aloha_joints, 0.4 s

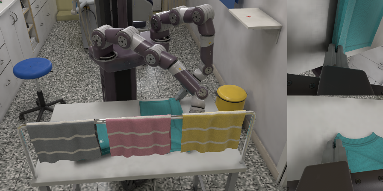R joints -22 80 17 29 -56 55 79, 669 -104 830, 44 -56 -71, -47 -81 35, 5. L joints 3 64 -2 113 -118 -44 90, 375 69 828, -22 -62 -75, -38 -66 65, 4. Torso joints 723. Base. Camera 1277 -783 1696, -68 47 -57, 57 82 -1
[0.050, 1.110, -0.042, 1.970, -2.055, -0.762, 1.565, 0.04, -0.389, 1.392, 0.302, 0.502, -0.980, 0.963, 1.382, 0.05, 0.723, 0.000, 0.000, 0.000]

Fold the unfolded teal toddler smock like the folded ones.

[0.050, 1.106, -0.043, 1.972, -2.060, -0.762, 1.571, 0.00, -0.388, 1.382, 0.295, 0.528, -0.990, 0.953, 1.395, 0.07, 0.721, 0.000, 0.000, 0.000]
